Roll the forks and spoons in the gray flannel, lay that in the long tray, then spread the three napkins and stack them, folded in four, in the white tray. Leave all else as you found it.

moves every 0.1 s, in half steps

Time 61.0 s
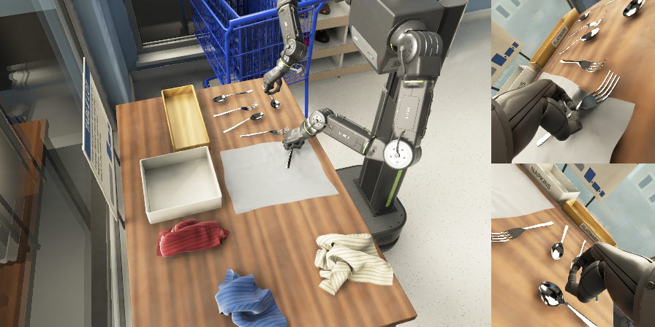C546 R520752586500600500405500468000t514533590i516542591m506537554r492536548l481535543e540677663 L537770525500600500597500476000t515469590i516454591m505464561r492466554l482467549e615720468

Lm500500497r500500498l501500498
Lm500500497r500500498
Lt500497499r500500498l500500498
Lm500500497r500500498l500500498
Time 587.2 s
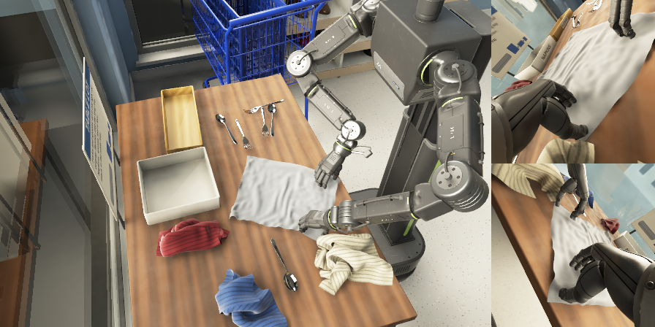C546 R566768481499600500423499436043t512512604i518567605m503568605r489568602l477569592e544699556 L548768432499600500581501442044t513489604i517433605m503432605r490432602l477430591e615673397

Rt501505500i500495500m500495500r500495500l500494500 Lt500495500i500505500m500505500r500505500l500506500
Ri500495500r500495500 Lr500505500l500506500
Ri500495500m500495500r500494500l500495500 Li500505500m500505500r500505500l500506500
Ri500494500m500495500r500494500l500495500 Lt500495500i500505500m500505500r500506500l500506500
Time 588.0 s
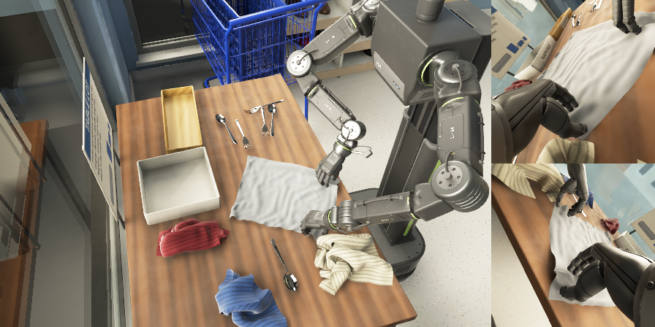C546 R566768481499600499423499436027t512516604i517556606m503556605r490554603l477556592e544699556 L548768431499600500581501442029t513486604i517444605m503444605r490446602l476445591e615673397

Ri500493499m500495500r500494500l500495500 Li500504500m500505500r500506500l501505500
Rt500505500i500493499m500495500r500494500l500495500 Lt500494500i500504500m500505500r500506500l501505500
Rt500505500i500494500m500495500r500494499l500495500 Lt500493500i500504500m500505500r500506500l500505500
Rt500505500i500495500m500495500r500494499l500495500 Lt500493500i500505500m500505500r500506500l500504500
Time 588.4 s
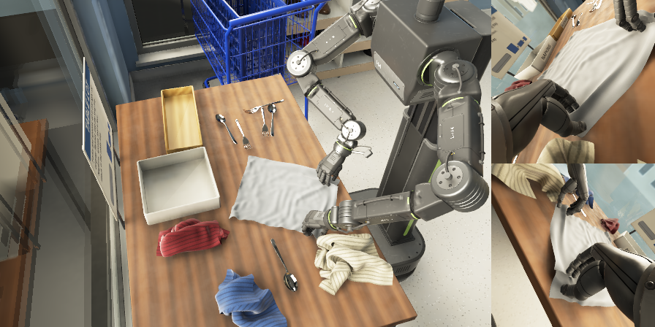C546 R566768481499600499423499436018t512519604i518549606m503550605r489547602l476550592e544699556 L548768431499600500581501442020t513483605i517449605m503450605r490453603l477451592e615673397

Rt500506500i500495500m500495500r500494500l500495500 Lt500493500i500505500m500505500r500506500l500504500
Rt500506500i500493500m500495500r500495500l500495500 Lt500492500i500505500m500505500r500506499l500505500
Rt501507500i500493499m500495500r500495500l501495500 Lt500492500i500505500m500505500r500506499l500505500
Rt501507500i500493499m500494500r500496500l501495500 Lt500492500i500505500m500505500l500505500
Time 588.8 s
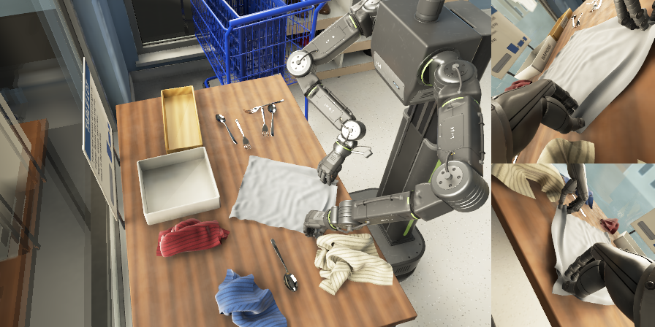C546 R566768481499600499423498436007t512524605i518543606m503544606r489540602l477544592e544699556 L548768431499600500581501442008t512477605i517454606m503456605r489460602l476457592e615673397

Rt501506500i500494498m500494500r500497500l501495500 Lt500492500i500505500m500505500l500504500
Rt501507500m500494500 Lt500491499i500506499m500505500
Rt500507500l500498500 Lt500491499i500506498
Rt500508499m500499499 Lt501489497m500503498
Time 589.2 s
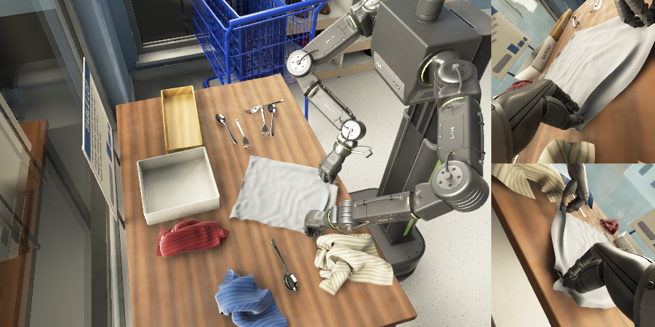C546 R566768481499600499423498436000t512528606i518536603m503539606r489538602l477540592e544699556 L548768432498600500581502442000t512472606i518459605m503460606r490462602l476460592e615673397

Rt500505499m500498499 Lt502477491i499510495m501506496
Rt501509498i500499500m501497499 Lt504467483i498515492m501510494
Rt502519493i499494497m501494497 Lt504466482i498517491
Rt504530486i498488494m501491495
Rt505533482i497485492m501490494
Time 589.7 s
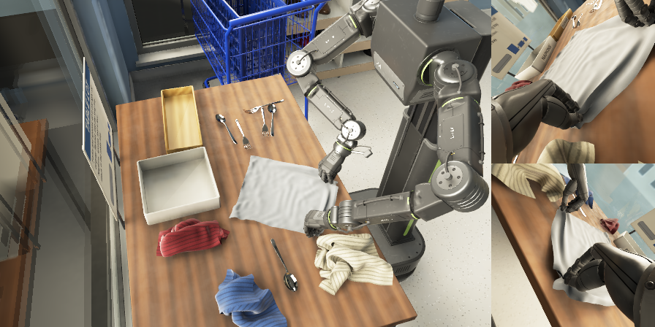C546 R566768481499600499423499436000t512536603i518536603m504537605r489538602l477540592e544699556 L548768432498600500581502442000t513469605i518459605m505460606r490462602l476460592e616673397

Rt505527484
hold
Li498518491
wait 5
R501498504 L503500503
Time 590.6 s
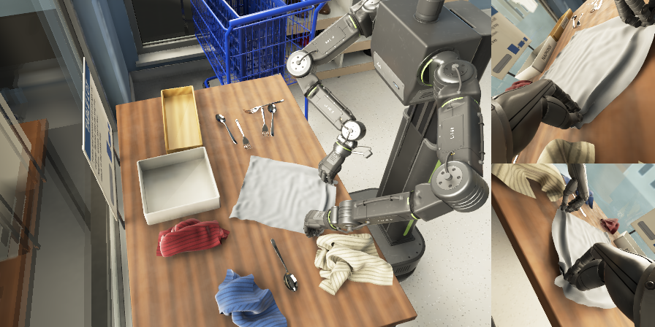C546 R566768481498600499423498436000t511539602i518536603m504537604r489538602l477540592e544699556 L548768432498600501581502442000t513469605i518459605m505460606r490462602l476460592e616673397

R499494504 L503494503
R499484504 L503484505
R499472504 L503472505
R499460504 L502460507e521492494
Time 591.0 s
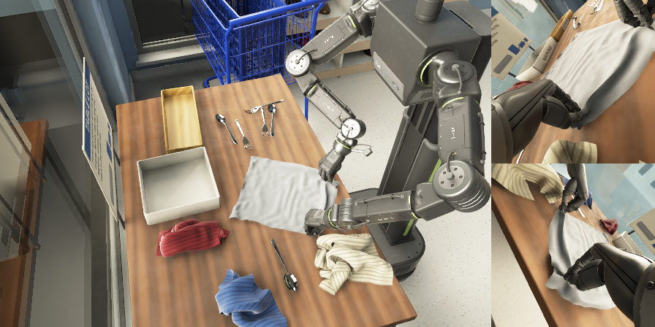C546 R566766481499600499423499436000t511539602i518536603m504537605r489538602l477540592e544698556 L548766432499600501581502442000t513469605i518459605m505460606r490462602l476460592e616671397

R494454504 L499452508502500501500e523488493
R487446506497498501500t505524486e477466511 L495446509504498501500
R477440511494494500500e471456524 L491438510506494502500
R463430517492492499500t503509496i499498499m500500498r500503500l500502500e463446543 L484430511508492502500
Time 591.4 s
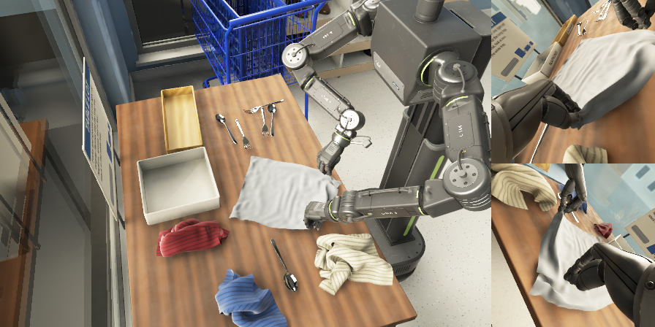C546 R563757482498600497424497435000t511539602i518536603m503537605r489538602l477540592e540694558 L547756433498600503582503443000t513469605i518459605m505460606r490462602l476460592e620669395

R452424524487488500500r500504500l500504500e462440559 L479422514511488504500
R443418527485486499500t503511495i499496498e463434574 L474416515513488504500
R438414530485484501500t506523486i498487493m501494496e467428582 L474412517515486505500
R436412529483484501500e474426586 L472412516515486507500
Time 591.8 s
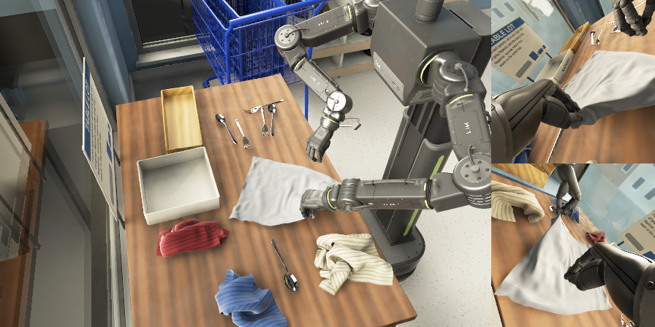C546 R554743486499599489430492430000t511541602i518537604m503540604r489542602l477543592e534683569 L543743435495599510586509450000t513469605i518459605m505460606r490462602l476460592e624665395

R433412531483486501500e482426587 L472412516515484507500
R435412531484486499500 L472412516515484507500
R433412531484484499500 L472412516517484506500
R433412531483484501500 L470412515517486506500
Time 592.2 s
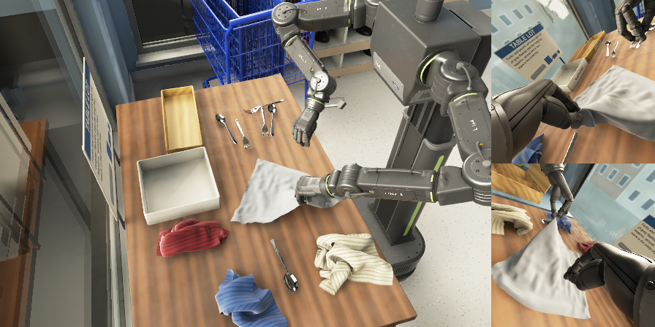C546 R543728491500598480436485425000t511541601i518537604m503540604r489542602l477544592e532671584 L537728437490598518590517459000t513469605i518459605m505460606r490462602l476460592e626662394

R430412527483486501500 L467412517515486507500
R428414527484488503500e512430571 L463414517512488508500
R424414526484488503500e514426559 L458416518511488510500e492494499
R421416522486490504500 L454416519511488512500e479486501
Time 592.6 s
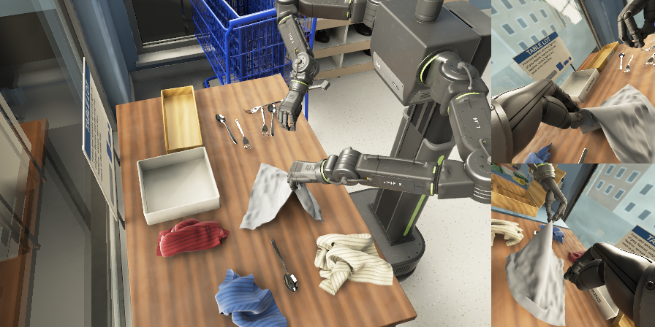C546 R530714495501596471442477422000t511541601i518537604m503540604r489542602l477544592e534659597 L531714440484596524592523467000t513469605i518459605m505460606r490462602l476460592e626660394

R418416519484490503500 L451416520509490511500e472484501
R416418519486492504500t505521487 L449416519508490513500e468480502
R415420521486492504500 L448418519508490513500
R415418521486492504500 L448418519508490513500
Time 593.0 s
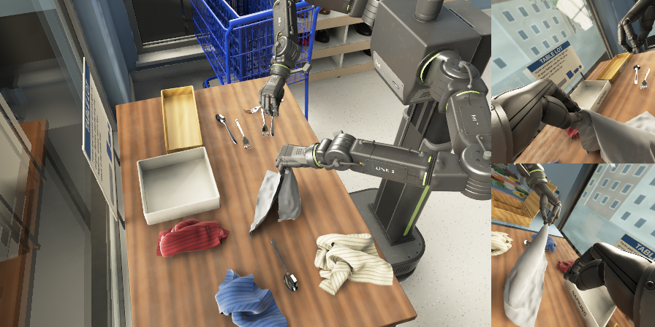C546 R516701498501593464447470421000t511541601i518537604m503540604r489542602l477544592e537647603 L521700443476593528591531474000t513468604i518459605m505460606r490462602l476460592e621657394

R418420519484492503500 L450418517508490513500
R422422514484492503500 L452422518508490513500
R421422516486494504500e540332416 L455424517506490513500
R417422517485496506500e538364418 L453430514506490513500e463480511
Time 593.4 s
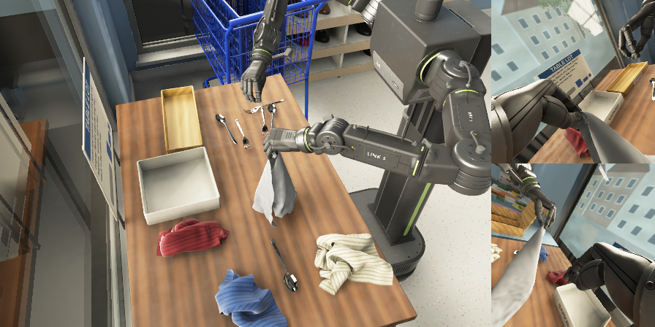C546 R503688500501590455451462422000t511541601i518537604m503540604r489542602l477544592e541627599 L513687446469590530590538481000t513468604i518459605m505460606r490462602l476460592e616655395

R418426517488496504500e525424443 L452432512506490513500
R426442514491494503500e504480468 L447444508507492511500
R430462509493494502500e489506475 L444458505505494510500
R432482503495496503500e479522474 L442480498
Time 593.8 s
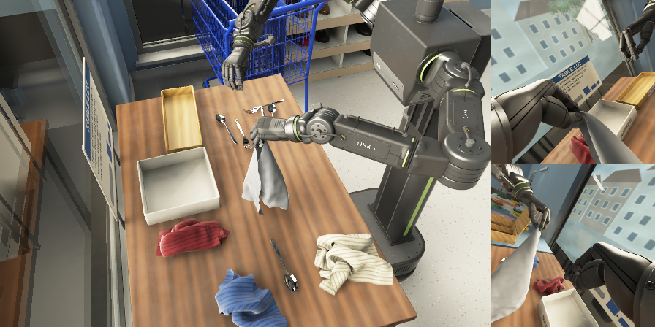C546 R489678501501587451454456422000t511541601i518537604m503540604r489542602l477544592e543617591 L503678447462587532589544486000t513468604i518459605m505460606r490462602l476460592e609652397

R435498493495500503500 L442496489500498506500
R446510491497500503500 L450510486
R459520491 L460520487
R477532494502500501500 L477530493500498500500
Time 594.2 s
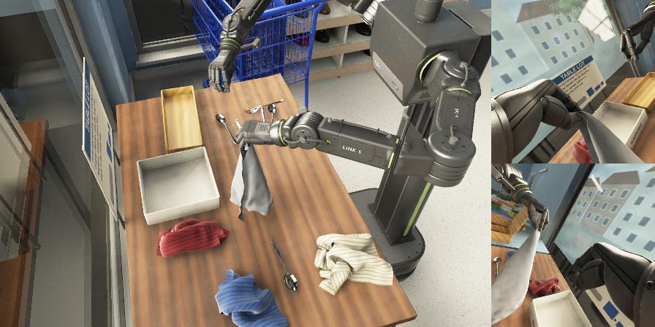C546 R480680500501586449455455423000t511541601i518537604m503540604r489542602l477544592e540622586 L495680445461586532588545486000t513468604i518459605m505460606r490462602l476460592e603652400

R494542500504500499500 L494540500499498496500
R511552504507500498500 L511550506496498492500
R521558507509500497500 L521558507497500491500
R530562510511500497500 L530564510495500490500
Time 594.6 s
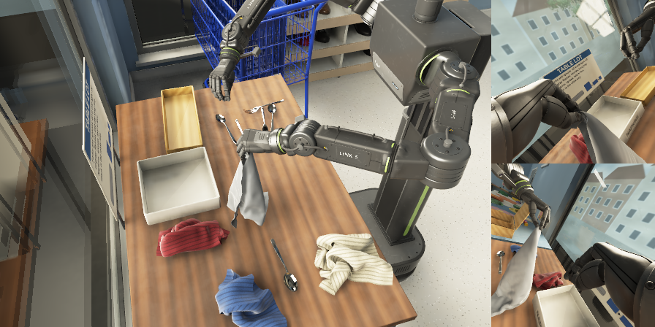C546 R481689500502588453455459421000t511541601i518537604m503540604r489542602l477544592e537626585 L496689445464588531590542486000t513468604i518459605m505460606r490462602l476460592e602654400

R539566511511500497500 L538564512495500490500
R548566514511500497500 L546566513495498490500
R556566516511498497500 L556568516495498490500
R563568519511498499500 L563570519495498490500
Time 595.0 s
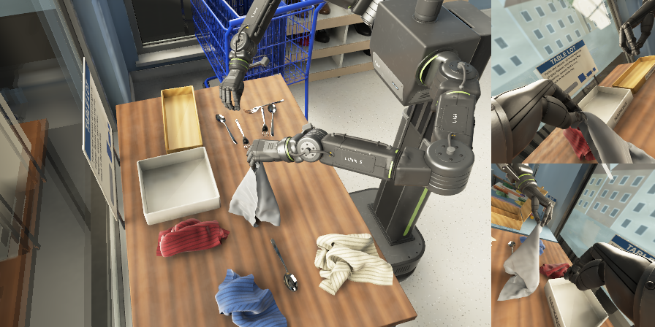C546 R488699502503591458455464419000t511541601i518537604m503540604r489542602l477544592e537629588 L502699446468591528592537486000t513468604i518459605m505460606r490462602l476460592e605658399

R568570518511498499500 L566568522495500490500
R570570519511498499500 L569568521495500490500
R572570519511498499500 L569570521495500490500
R572570519511498499500 L571570521494500492500e527522494
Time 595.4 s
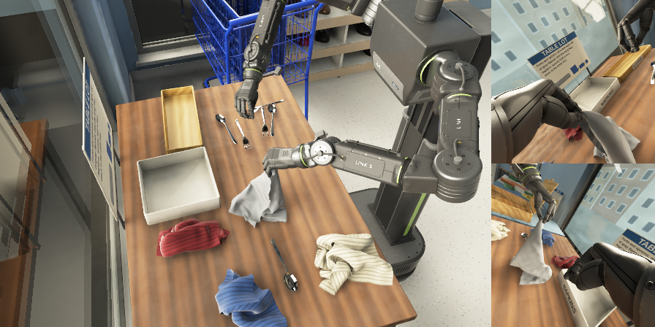C546 R500713505504593465455470416000t511541601i518537604m503540604r489542602l477544592e536636595 L515712449474593525594530485000t513468604i518459605m505460606r490462602l476460592e611663397

R572570519511498499500 L571572521494498492500
R572570519511498499500 L570570523494500492500
R572570519511500499500 L569570521495498490500
R572570519511500499500 L569570521495500490500
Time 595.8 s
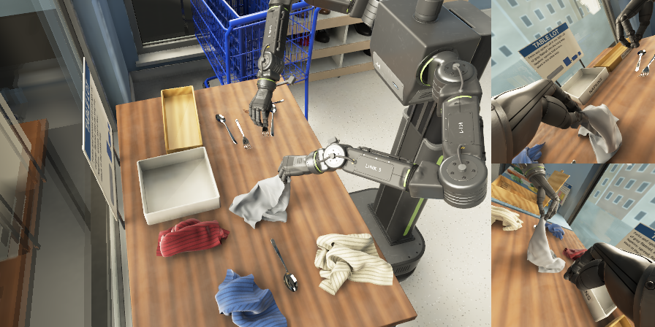C546 R512725508504596471455476414000t511541601i518537604m503540604r489542602l477544592e536647601 L526724453478595521596525485000t513468604i518459605m505460606r490462602l476460592e616667396

R572570519509498499500 L569570521495500490500
R572570519509498499500 L571572521495500490500
R572570519511498499500 L571570521493498489500
R572570519511498499500 L571570521493498489500
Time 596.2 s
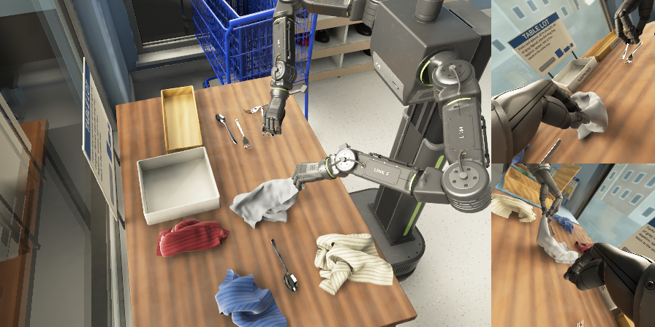C546 R523736511505597476456481412000t511541601i518537604m503540604r489542602l477544592e537659606 L538736456483597518597519485000t513468604i518459605m505460606r490462602l476460592e620672396

R572570519511498499500 L569570521494500492500
R572570519511498499500 L570572519494500492500
R572570519511500499500 L570572519495500490500
R570570519511500499500 L570570519495498490500
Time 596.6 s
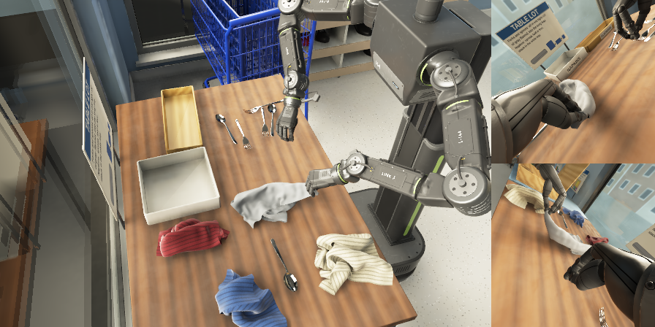C546 R535748515505598483457487411000t511541601i518537604m503540604r489542602l477544592e540670608 L550749458488598515598514485000t513468604i518459605m505460606r490462602l476460592e623677397

R570568517511498499500 L567568520495498490500e506526506
R565564515510498501500 L563562519492500491500
R558558515510498501500 L557556519492500491500
R551550512510498501500 L549550516492500491500
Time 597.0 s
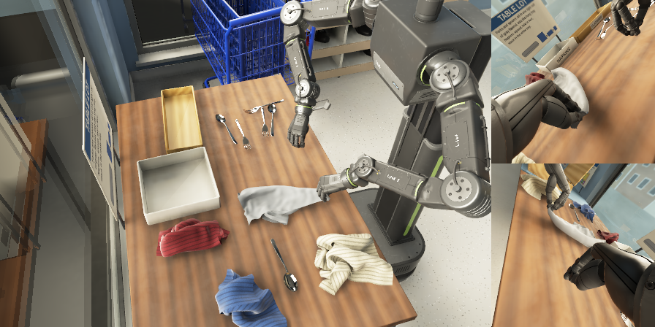C546 R545759517505599489457492410000t511541601i518537604m503540604r489542602l477544592e542680608 L560759461493599511599508485000t513468604i518459605m505460606r490462602l476460592e624682398

R542542512510496501500 L542544514492500491500
R537534508510496501500e497518482 L534536511492500491500
R529528507510496501500 L529530507492500493500
R523522506508496502500 L523522506
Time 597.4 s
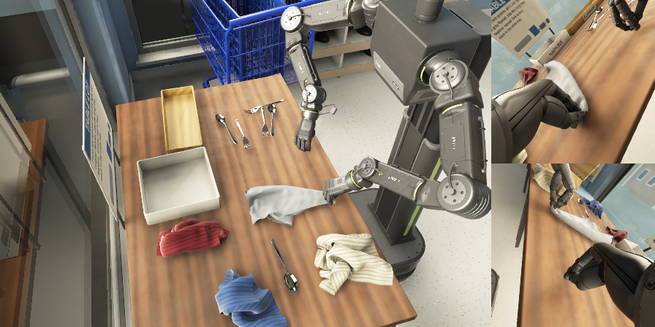C546 R551765519505600495459497409000t511541601i518537604m503540604r489542602l477544592e543684606 L566765463498600506599503485000t513468604i518458605m505460606r490462602l476460592e624685399

R517516506506498502500 L517516506495500496500
hold
R506504502 L505504504
hold
hold
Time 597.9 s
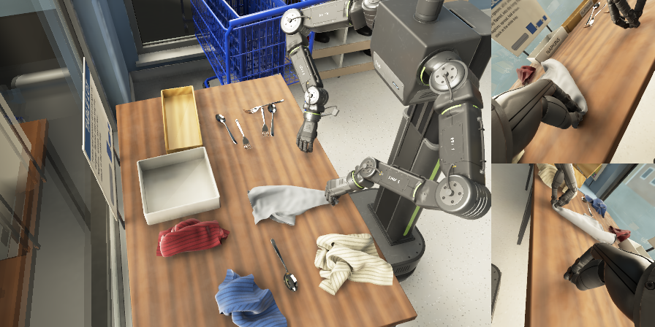C546 R553767519504600496460498408000t511541601i518537604m503540604r489542602l477544592e543686605 L567767463499600505599502485000t513468604i518458605m505460606r490462602l476460592e624687400

hold
Rt505521488i498489494l500501500 Lt504469483i498518491
Rt503509495i499498498m500503500r499508501l498507502 Lt502481491i499507497m499500498r499492502l498493502
Rt501483503i501517503m499520503r499520502l498520502 Lt500507500i500485502m498481501r498476503l498482503
Rt502466504i502533502m499529502r500527500l499525501 Lt500525500i500469501m499470501r498469501l501470501
Rt502464504i501531502l501520499 Lt500531501i500471499m500471500r501473499
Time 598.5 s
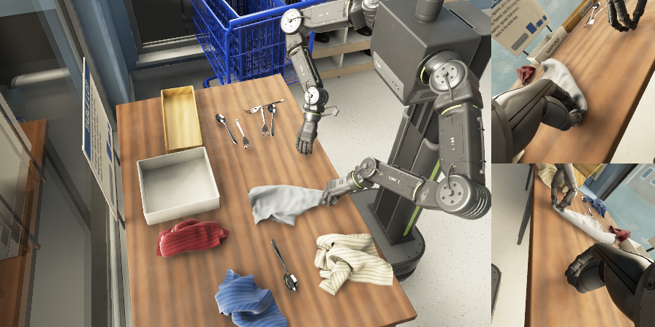C546 R553767519504600496460498408012t511529604i519551606m503557606r488560604l474562594e543686605 L567767463499600505599502485016t513473604i518446607m503444607r488441605l474442595e624687400

Ri499521500m501514499l501512498 Lt500523500i500480498r502486498l502484497
Rt500490499i498510499m501508499r501507499l502507498 Lt500509500r502494498l501492498
Li500498500
hold
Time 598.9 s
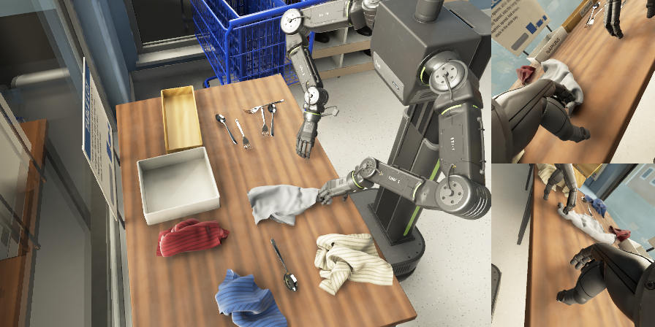C546 R553767519504600496460498408054t513506604i517573606m503573605r490573602l476575592e543686605 L567767463499600505599502485056t513495605i518426605m504427605r490427602l477426592e624687400

Rr500501500
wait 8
R502492501 L502492501
R502486501 L502486501
R501478503 L502478501
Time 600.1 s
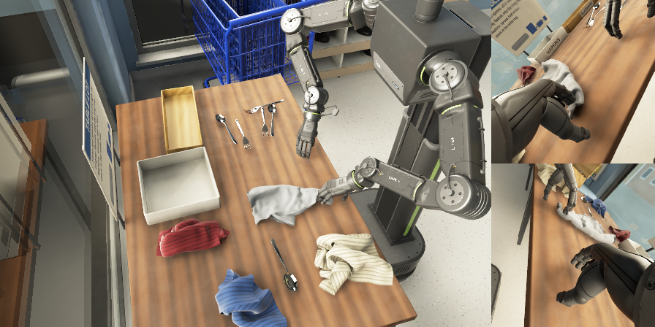C546 R553766519504600496460498408056t512505604i517574605m503574605r490574602l477575592e543685605 L567766463499600505599502485056t513495605i518426606m504427605r490426602l476425592e624686400

R501472503 L502472501
R501468503 L501466503
R502466501 L502466501
R502470501 L502470501
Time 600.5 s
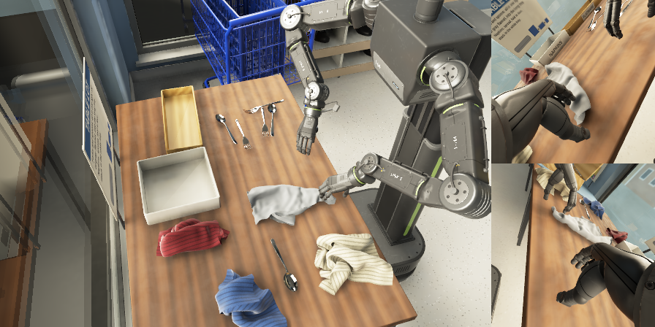C546 R553761519504600496460498408056t512505604i517574605m503574605r490574602l477575592e542682606 L567761463499600505599502485056t513495605i518426606m504427605r490426602l476425592e625684399

R502476501 L502476501
hold
R502492501
hold
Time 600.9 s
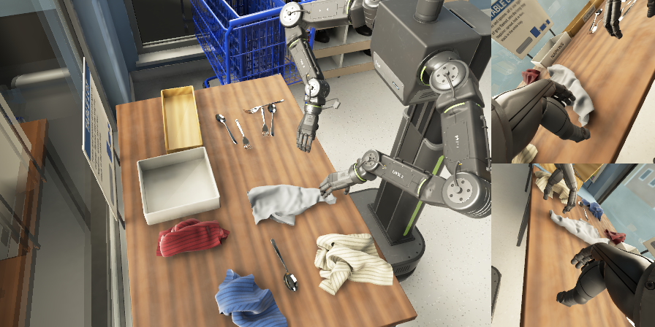C546 R553758519504600496460498408056t512505604i517574605m503574605r490574602l477575592e542681607 L567758463499600505599502485056t513495605i518426606m504427605r490426602l476425592e626683398

hold
hold
R502496501t500504500i500497500m500497500r500497500l500498500 L501494498t500498500i500501500m500503500r500503500l500502500
R501490498t500506500i500495500m500495500r500495500l500496500 L500490494t500496500i500503500m500505500r500505500l500505500
R499482496m500495500r500495500l500496500 L497480484m500505500r500505500
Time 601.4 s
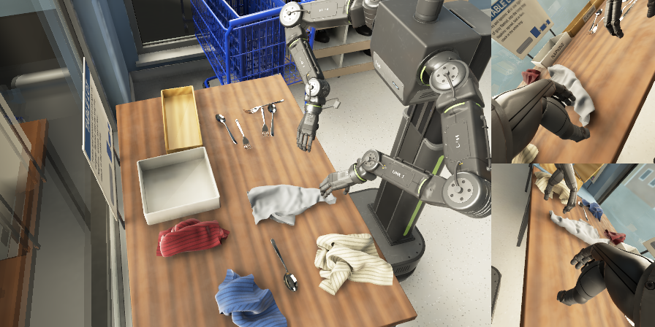C546 R553758519504600496460498408053t513507604i517573605m503572605r490573602l477574592e542680607 L567758463499600505599502485054t513494605i518427606m504428605r490428602l477426592e626682398

R501474492t500505500i500495500m500495500r500495500l500496500 L495472477t500497500i500503500m500505500r500505500l500504500
R502468482i500499500m500499500l500497500 L485466468t500497500i500504500l500503500
R505466472500504500500t501513498i500493499m500497499e482486471 L475464462t500497500
R508472456502508501500t500502500i500498500m500499500l500499500 L457468457500502500500t499496500i500504500
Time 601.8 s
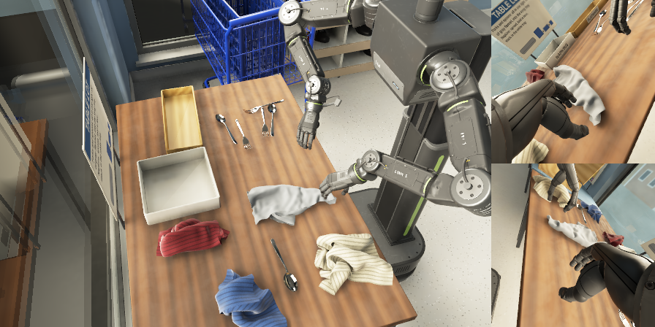C546 R553754517504600496460498408042t513513604i517568605m503568605r490567602l477569592e540678605 L565754459499600505599502485045t513490605i517431606m504434605r490433602l477432592e628677396

R511478441501512503500t501511498i500493499m500495499 L442474452497504501500t500493499i500503499m500503499
R516486427501516503500t499494501i500501500m500499500 L428480449497506501500t500499500i500502500m500501500e476476496
R518492420501518503500 L420484448497508501500
R519494416501520504500 L414484448497508501500t500502500m500499500
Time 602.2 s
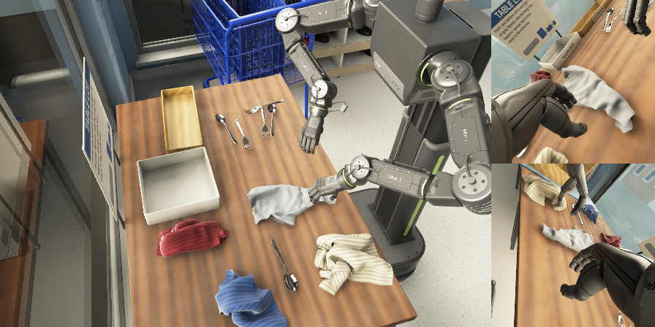C546 R554750505503600498452499412036t513516604i517564605m503565605r490567602l477568592e536681593 L554749449499600504598502482039t513487605i517434606m504435605r490434602l477432592e626673396

R520496414501520504500t500497500e494536397 L412484448496508501500
R520496414501520504500e498532396 L412484448495508503500
R519496416501520504500e504528398 L414484448495508503500
R519496422501518503500e510526406 L421486453497508503500
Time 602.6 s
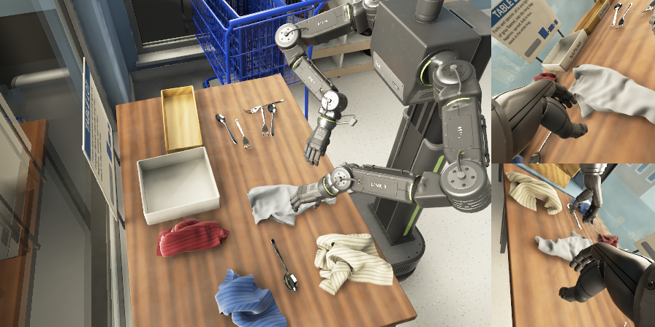C546 R557750491501600498442499418039t512513604i517565605m503565605r490567602l477568592e536687576 L539747440499600502597502477040t513487604i517435606m504435605r490434602l477432592e618671396

R518496432501516503500e512522418 L429486460497506501500
R512496449499512502500e512516439 L447490470497504501500
R509496465499510502500 L463490479
L480494489497502501500
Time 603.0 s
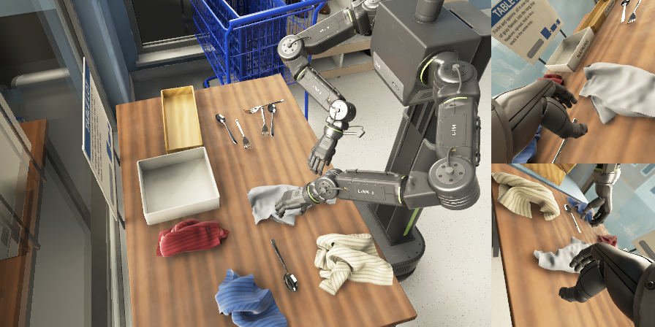C546 R559750480500600499436499423040t512513604i517565605m503565605r490567602l477568592e537690564 L528746434499600501596502474040t513487604i517435606m504435605r490434602l477432592e612669398

hold
hold
hold
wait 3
L503498505
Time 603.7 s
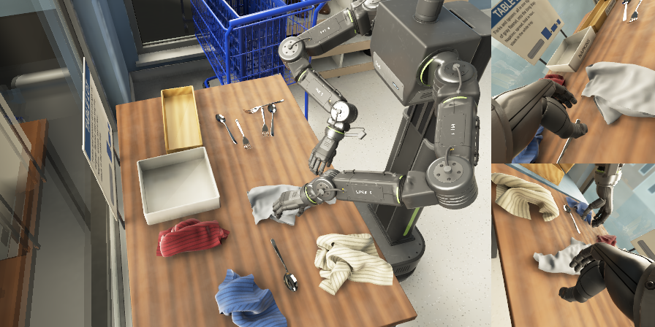C546 R559749480499600499435499424040t512513604i517565605m503565605r490567602l477568592e538691563 L527746433498600500596502473040t513487604i517435606m504435605r490434602l477432592e611669398

hold
hold
hold
R503500499500496500500t500497500i500503500m500503500r500502500l500502500 L496502505500504500500t500497500i500503500m500502500r500503500l500503500
R504502493500490500500m500504500l500503500 L491504508500510500500t500495499m500501500
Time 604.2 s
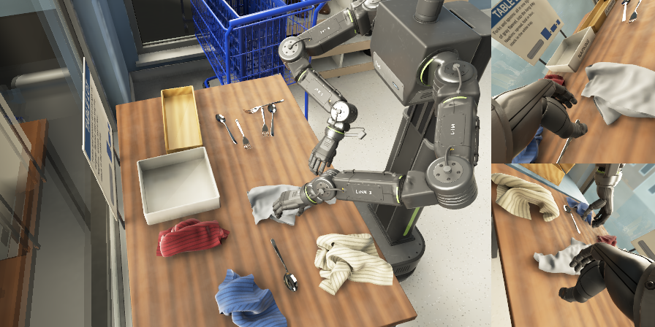C546 R560750479499600499436499423042t512512604i517567605m503567605r490568602l477569592e538690563 L527746434498600500596502472037t513486604i517436606m504435605r490435602l477434592e611669398

R507506485499480502500r500502500l500502500 L480510515500522500500t501486498i500508499m500503500
R508510482499474502500 L473514518500530500500t500498500i500502499m500501500
R510512476500468500500 L465516522498538499500t499502501i500499500m500501500e443494521
R513512475498464499500 L463516524498540499500t499506501e441502525
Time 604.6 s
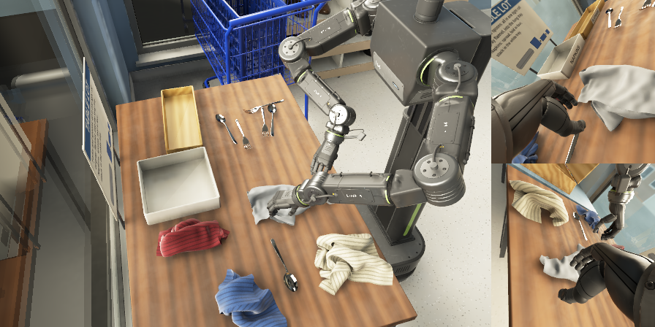C546 R561751476499600499448499415046t512510604i517568605m503569605r490569602l477571592e538690561 L522749437499600501590501456031t513482604i517439605m504437605r490436602l476435592e605669400

R511512472498462499500 L460518525497542501500e444516528
R513512473498462499500 L460518525499542502500e450530530
R513512473500462500500 L460518527499544502500e451540534
R513512473500462500500 L460518527502544501500
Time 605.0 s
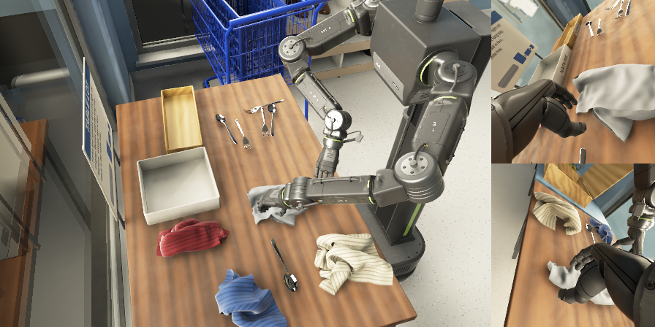C546 R563754471499600499468499405046t512510604i517568605m503569605r490569602l477571592e537687558 L515752440499600500576501435034t512484604i517438605m504437605r490436602l476435592e596672405

R511512472500462500500 L462518527502544501500
R511512472498464499500 L462520527502542501500
R510516476498468499500 L468522525499536502500
R511520480498474499500e504484470 L474524521499530502500
